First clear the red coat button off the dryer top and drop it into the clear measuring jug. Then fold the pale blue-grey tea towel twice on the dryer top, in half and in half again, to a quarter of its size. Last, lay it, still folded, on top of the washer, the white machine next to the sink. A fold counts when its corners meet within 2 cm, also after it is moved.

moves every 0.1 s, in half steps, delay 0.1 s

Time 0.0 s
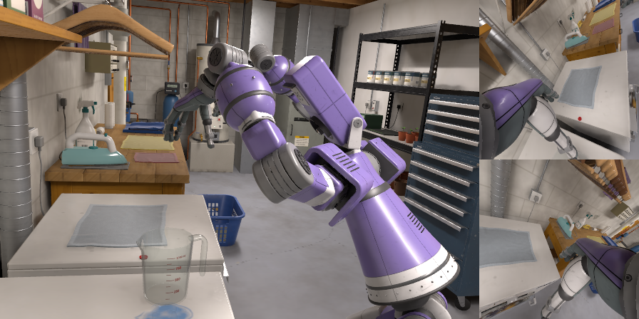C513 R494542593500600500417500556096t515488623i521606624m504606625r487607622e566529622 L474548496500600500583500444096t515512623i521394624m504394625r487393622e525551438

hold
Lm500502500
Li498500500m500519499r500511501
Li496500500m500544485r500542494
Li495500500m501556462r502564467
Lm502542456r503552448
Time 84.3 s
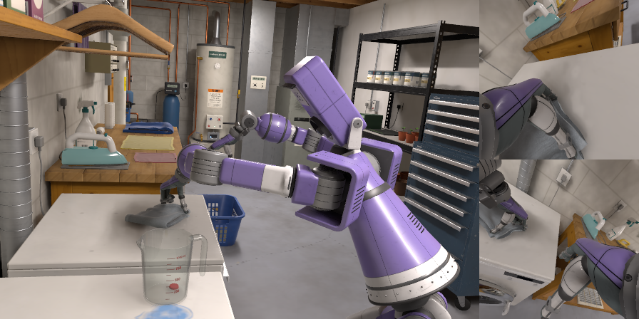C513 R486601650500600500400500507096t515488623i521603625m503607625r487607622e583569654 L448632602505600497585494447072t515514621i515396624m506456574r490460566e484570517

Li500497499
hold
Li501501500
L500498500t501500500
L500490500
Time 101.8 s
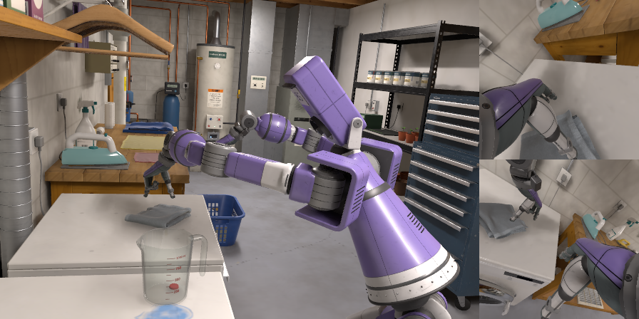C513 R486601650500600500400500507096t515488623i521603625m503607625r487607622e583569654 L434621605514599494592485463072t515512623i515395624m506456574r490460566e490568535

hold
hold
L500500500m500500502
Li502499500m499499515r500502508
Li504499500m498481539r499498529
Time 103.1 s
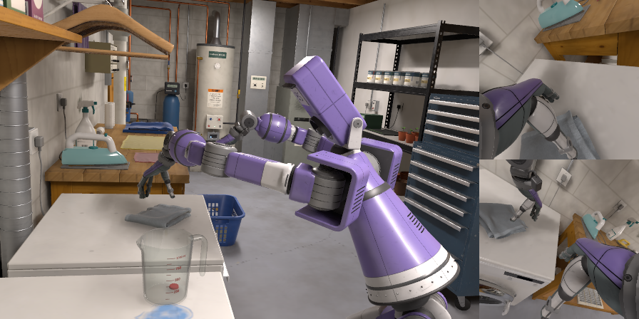C513 R486601650500600500400500507096t515488623i521603625m503607625r487607622e583569654 L434621605513599494592485463096t515512623i521397625m504398625r488397622e490568535

L516496497499526506500t500485501i500511500m500512500r500512500
L520496496499532506500i500510500m500512500r500511500
L522498495501536506500i500512500m500512500r500512500
L521498493501536506500t500497498i500511500m500512500r500512500
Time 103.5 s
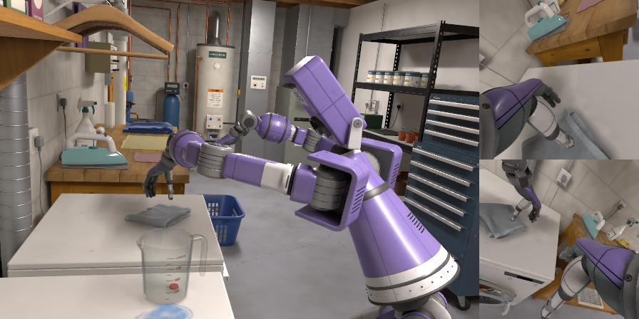C513 R486601650500600500400500507096t515488623i521603625m503607625r487607622e583569654 L437620605507599492582489444068t515496625i521411626m504414625r488412622e487568528

L521498493501536506500t500492500i500511500m500512500r500512500e490496463
L522498495499538506500t500488500i500512500m500512500r500512500e493494469
L522498495499536506500t500488500i500512500m500505500r500507500
L521498493501536506500t500489500i500506500m500505500r500505500
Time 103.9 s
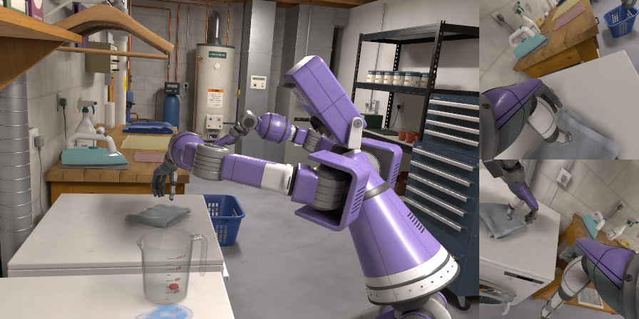C513 R486601650500600500400500507096t515488623i521603625m503607625r487607622e583569654 L441620604500600491564493424044t515487624i521426626m504429625r488428622e485567520

L521498493501538506500t500489500i500504500r500503500
L519500494501536506500t500496499i500504499r500503500
L522502495503536505500t499500500i500502500r500501500
L521504493503536505500t500497500r500501500
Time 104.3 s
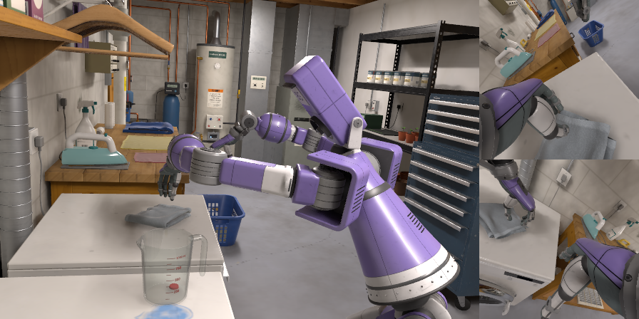C513 R486601650500600500400500507096t515488623i521603625m503607625r487607622e583569654 L446620602493599493542497409029t515477624i521433625m504432625r488432622e484569514

L521506493503536505500t501490499i500505499m500503499
L521506493503536505500t500499500i500499500m500501500
L521506493505538505500t500499500i500499500
L521506493505538505500e498514480
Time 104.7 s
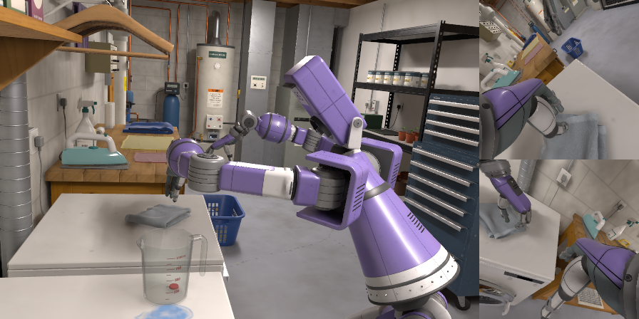C513 R486601650500600500400500507096t515488623i521603625m503607625r487607622e583569654 L450621601487599499516501401024t515473624i521435625m504434625r488432622e483572509

L521506493503536505500m500499500e500510482
L519506494503536505500e499512488
L517504494503532503500
L513506495503524503500
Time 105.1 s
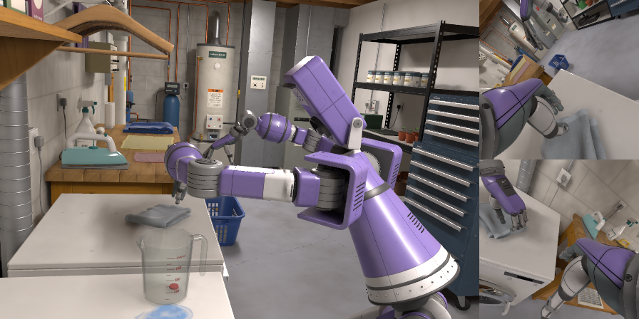C513 R486601650500600500400500507096t515488623i521603625m503607625r487607622e583569654 L454622600483598506489504401026t515474624i521433625m504433625r488432622e483575505

L509502496502516502500
hold
L500500500
hold
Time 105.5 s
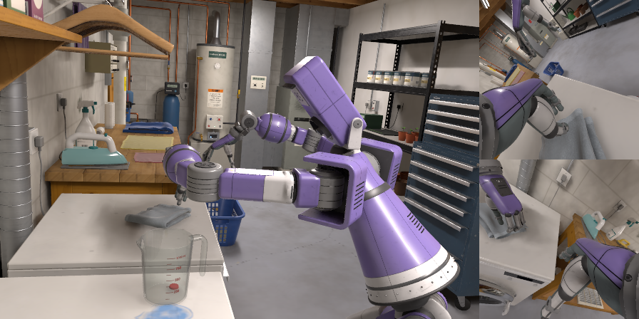C513 R486601650500600500400500507096t515488623i521603625m503607625r487607622e583569654 L456622600483598509479505402026t515474624i521433625m504433625r488432622e483577504

hold
L500516500
L500530502
L500532502
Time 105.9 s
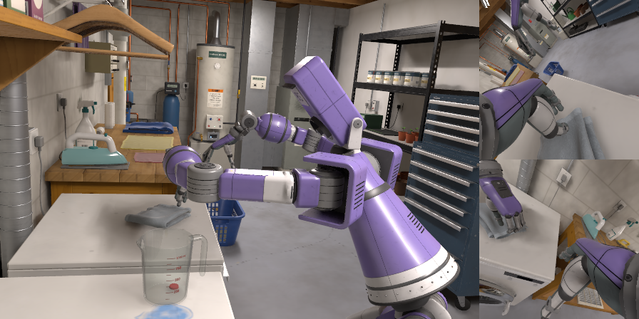C513 R486601650500600500400500507096t515488623i521603625m503607625r487607622e583569654 L456625600483598509479505402026t515474624i521433625m504433625r488432622e483577504

L500528500
L500520500
L500516500
L500510500
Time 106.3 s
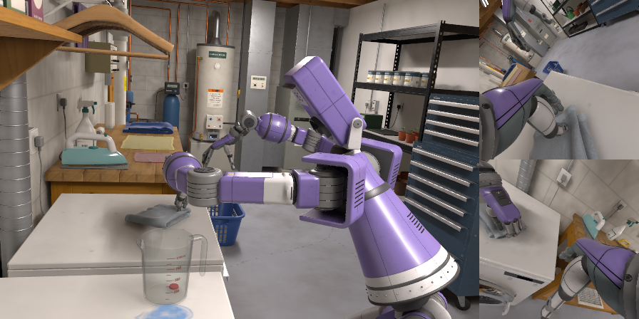C513 R486601650500600500400500507096t515488623i521603625m503607625r487607622e583569654 L456630600483598509479505402026t515474624i521433625m504433625r488432622e483580504

hold
hold
L500504502492500502500
L500506502486500503500
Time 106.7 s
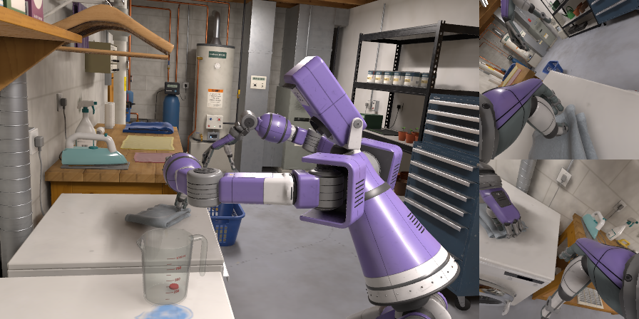C513 R486601650500600500400500507096t515488623i521603625m503607625r487607622e583569654 L456630600483598508479504402025t515473624i521433625m504433625r488432622e483581504

L500506502488500503500
Lt500501501
Lt500501501
hold
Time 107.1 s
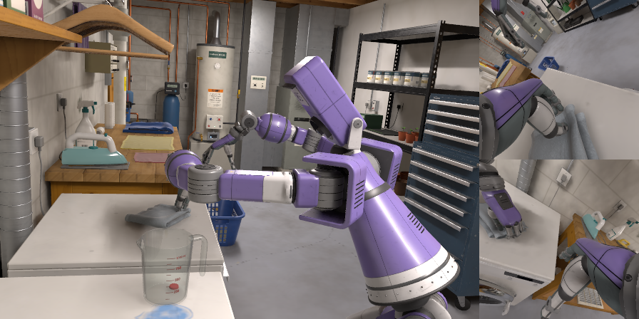C513 R486601650500600500400500507096t515488623i521603625m503607625r487607622e583569654 L456631600482598501479498402025t515473624i521433625m504433625r488432622e483579508

Lt500498500i500503500m500503500r500503500
Lt500495500i500505500m500505500r500505500
Lr500505500
Lt501495500i500505500m500505500r500505500
Lt501494500i500505500m500505500r500505500
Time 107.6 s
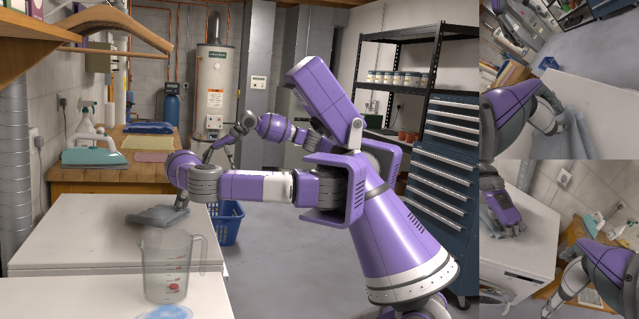C513 R486601650500600500400500507096t515488623i521603625m503607625r487607622e583569654 L456631600481598501479498402018t514470625i521437625m504437625r488437622e483579508

Lt501494500i500505500m500505500r500505500
Lt501494500i500505500m500505500r500506500
Lt501493499i500505500m500505500r500506500
Lt501492499i500506500m500505500r500506500
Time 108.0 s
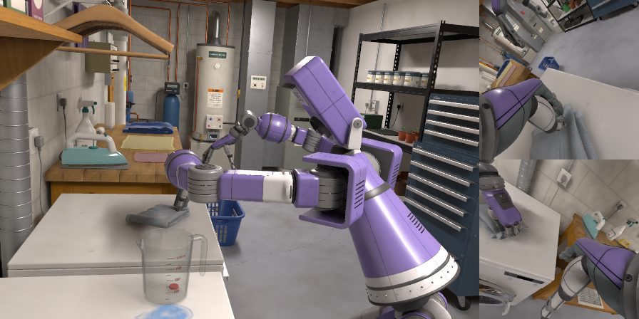C513 R486601650500600500400500507096t515488623i521603625m503607625r487607622e583569654 L456631600481598501479498402008t514466625i521443626m504443626r488443622e483579507

Lt501492499i500506499m500506499r500506500
Lt501498499i500507499m500506499r500506500
Li500507498m500507499r500505499
Lm500507499
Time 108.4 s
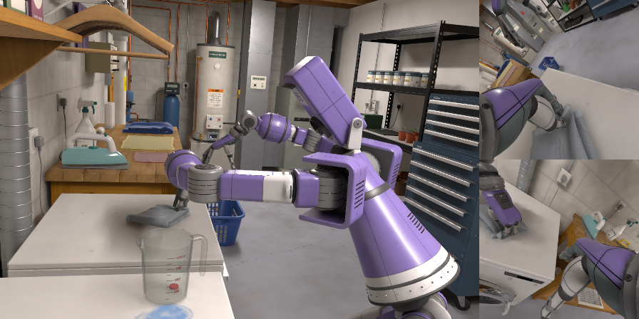C513 R486601650500600500400500507096t515488623i521603625m503607625r487607622e583569654 L456630600481598502479498402002t514465625i521448626m504447626r488450622e483579507

Lt502489497i499505498m500503498
Lt504474491i498512495m500506496r500501500
Lt506461482i498520490m501510493
Lt507459478i498523488m501512493
Li499524488
Lt507460478
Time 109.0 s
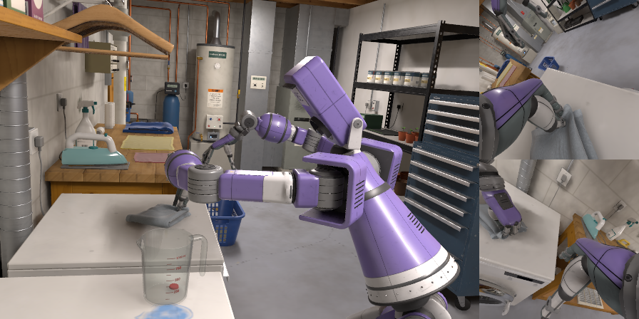C513 R486601650500600500400500507096t515488623i521603625m503607625r487607622e583569654 L456631600481598502479498402000t514463625i520449626m504448626r487453622e483579507

hold
hold
L500496500
L500490500
L502488502
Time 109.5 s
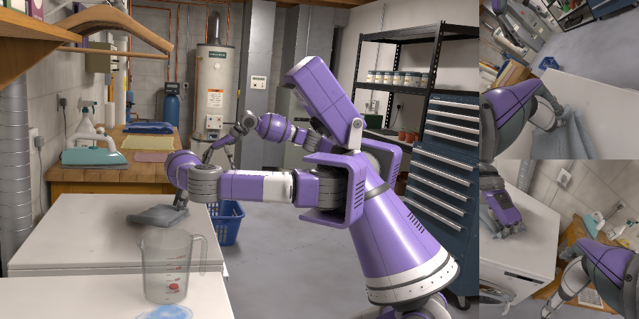C513 R486601650500600500400500507096t515488623i521603625m503607625r487607622e583569654 L456630600481598501479498402000t514462624i521448626m502449625r487453622e483579507

L506486501
L510486498e500486492
L511490496
L513496495
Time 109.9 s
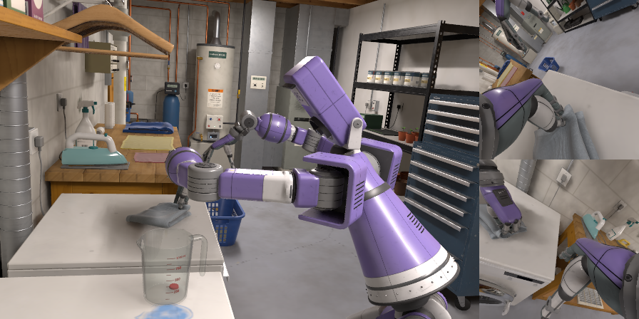C513 R486601650500600500400500507096t515488623i521603625m503607625r487607622e583569654 L457627600481598502479498402000t514462624i521448626m502449625r488453622e483577507

L514500497
hold
hold
hold
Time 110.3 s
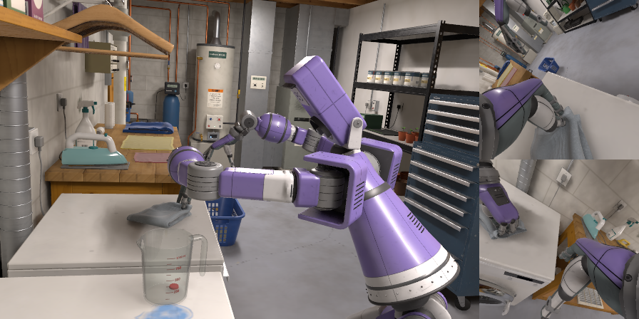C513 R486601650500600500400500507096t515488623i521603625m503607625r487607622e583569654 L459627599482598502479498402000t514462624i521448626m502449625r488453622e483576505

L504500499
L506502499
L506504499
L508504498
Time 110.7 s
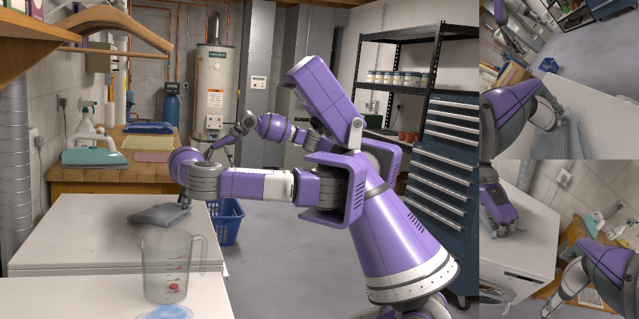C513 R486601650500600500400500507096t515488623i521603625m503607625r487607622e583569654 L460627599481598502479498402000t514462624i521448626m502449625r488453622e483576505

hold
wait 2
Lt506461479
Lt505469486i499517492m502505496r499495501
Lt502493496i500495500m501491499r500489501
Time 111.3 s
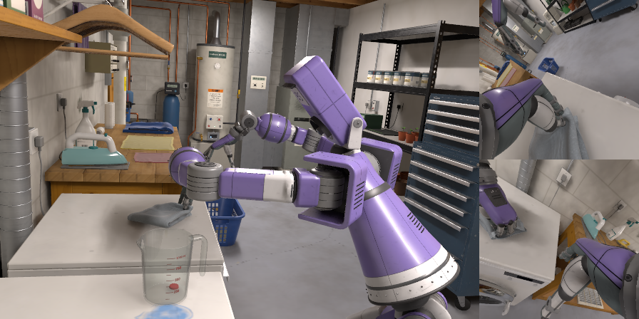C513 R486601650500600500400500507096t515488623i521603625m503607625r487607622e583569654 L461628599482598502479498402000t514462624i521448626m502449625r487453622e483576504

Lt501515500i501482500m501480500r499479501
Lt502521501i503479499m501482500r500477501
Lt502524501i502480498m501483500r501484499
Lt501511500i500491499m501492500r501491499
